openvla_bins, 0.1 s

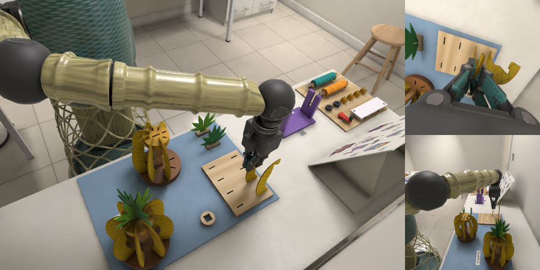R 139 74 770, -5 64 76, 52 67 -53, 2. Camera 760, 5 -64 -76

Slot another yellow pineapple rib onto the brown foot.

127 123 124 127 133 134 0
